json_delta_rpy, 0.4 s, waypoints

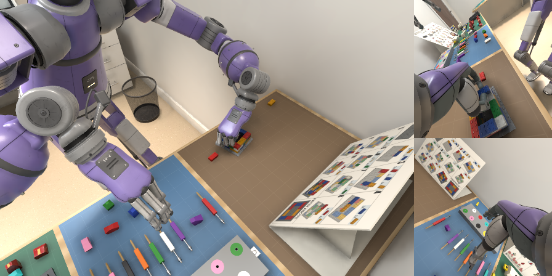R 419 -206 225, 0 0 -100, 100 0 0, 96, tips 15 -12 123, 21 106 124, 4 106 125, -13 107 122. L 417 156 21, 1 0 -100, 15 99 0, 4, tips 19 -33 106, 19 -59 108, 7 -45 63, -11 -43 56. Base. Camera 658 -331 655, -37 55 -75, 85 52 -4

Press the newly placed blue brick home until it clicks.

{"right": {"position": {"x": -0.1, "y": 0.1, "z": 0.2}}, "left": {"position": {"x": 1.1, "y": 0.1, "z": -1.7}, "rotation": {"roll": -0.1, "pitch": -0.1, "yaw": 0.5}, "grip": 0.00, "thumb": {"thumb_x": -0.2, "thumb_y": -8.2, "thumb_z": -3.2}, "index": {"index_x": 1.2, "index_y": 7.8, "index_z": -4.2}, "middle": {"middle_x": 0.0, "middle_y": 0.8, "middle_z": 0.5}, "ring": {"ring_x": 0.0, "ring_y": 0.0, "ring_z": -0.1}}, "base": {"forward": 0.2, "left": 0.3, "turn_left": 0.0}}
